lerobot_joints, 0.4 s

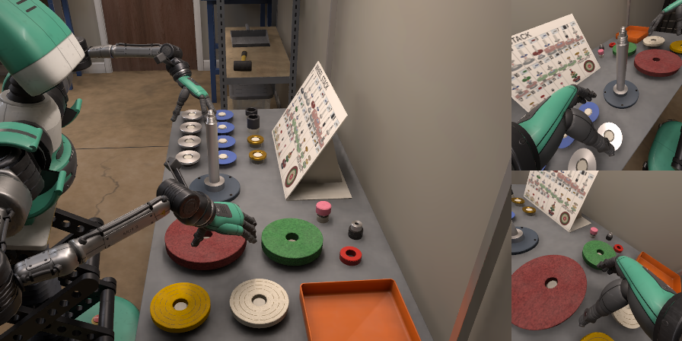R joints 116 93 -102 125 92 -51 27, 471 -267 902, -7 32 -95, 98 19 0, 96, tips 15 -12 123, 21 106 124, 4 106 125, -13 107 122, -28 104 102. L joints 109 87 -92 114 118 -59 -2, 459 253 930, -24 -34 -91, -85 53 2, 96, tips 15 12 123, 21 -106 124, 4 -106 125, -13 -107 122, -28 -104 102. Torso joints 167. Base. Camera 371 -1066 1574, 18 83 -53, 98 -21 0
{"right_j1.pos": 116.2, "right_j2.pos": 92.5, "right_j3.pos": -101.9, "right_j4.pos": 124.9, "right_j5.pos": 92.1, "right_j6.pos": -50.7, "right_j7.pos": 27.1, "right_grip.pos": 100, "right_thumb_x.pos": 14.9, "right_thumb_y.pos": -12.1, "right_thumb_z.pos": 123.0, "right_index_x.pos": 21.1, "right_index_y.pos": 105.7, "right_index_z.pos": 124.2, "right_middle_x.pos": 4.0, "right_middle_y.pos": 106.3, "right_middle_z.pos": 125.3, "right_ring_x.pos": -12.5, "right_ring_y.pos": 106.7, "right_ring_z.pos": 121.6, "right_little_x.pos": -28.1, "right_little_y.pos": 104.4, "right_little_z.pos": 102.2, "left_j1.pos": 109.0, "left_j2.pos": 86.9, "left_j3.pos": -91.6, "left_j4.pos": 114.4, "left_j5.pos": 117.8, "left_j6.pos": -59.5, "left_j7.pos": -2.0, "left_grip.pos": 100, "left_thumb_x.pos": 15.1, "left_thumb_y.pos": 12.0, "left_thumb_z.pos": 123.1, "left_index_x.pos": 21.1, "left_index_y.pos": -105.7, "left_index_z.pos": 124.2, "left_middle_x.pos": 4.0, "left_middle_y.pos": -106.2, "left_middle_z.pos": 125.3, "left_ring_x.pos": -12.5, "left_ring_y.pos": -106.9, "left_ring_z.pos": 121.5, "left_little_x.pos": -28.1, "left_little_y.pos": -104.4, "left_little_z.pos": 102.2, "t1.pos": 166.8, "forward.pos": 0.0, "left.pos": 0.0, "turn_left.pos": 0.0}

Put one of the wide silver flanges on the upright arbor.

{"right_j1.pos": 111.1, "right_j2.pos": 91.6, "right_j3.pos": -105.0, "right_j4.pos": 122.9, "right_j5.pos": 90.6, "right_j6.pos": -43.3, "right_j7.pos": 24.4, "right_grip.pos": 100, "right_thumb_x.pos": 14.9, "right_thumb_y.pos": -12.0, "right_thumb_z.pos": 123.1, "right_index_x.pos": 21.1, "right_index_y.pos": 105.6, "right_index_z.pos": 124.3, "right_middle_x.pos": 3.9, "right_middle_y.pos": 106.3, "right_middle_z.pos": 125.3, "right_ring_x.pos": -12.6, "right_ring_y.pos": 106.7, "right_ring_z.pos": 121.6, "right_little_x.pos": -28.2, "right_little_y.pos": 104.3, "right_little_z.pos": 102.2, "left_j1.pos": 100.3, "left_j2.pos": 85.5, "left_j3.pos": -95.3, "left_j4.pos": 104.1, "left_j5.pos": 129.0, "left_j6.pos": -57.4, "left_j7.pos": -23.9, "left_grip.pos": 100, "left_thumb_x.pos": 15.1, "left_thumb_y.pos": 12.0, "left_thumb_z.pos": 123.1, "left_index_x.pos": 21.1, "left_index_y.pos": -105.7, "left_index_z.pos": 124.2, "left_middle_x.pos": 4.0, "left_middle_y.pos": -106.2, "left_middle_z.pos": 125.3, "left_ring_x.pos": -12.5, "left_ring_y.pos": -106.9, "left_ring_z.pos": 121.5, "left_little_x.pos": -28.1, "left_little_y.pos": -104.4, "left_little_z.pos": 102.2, "t1.pos": 166.9, "forward.pos": -0.1, "left.pos": -0.2, "turn_left.pos": 0.0}
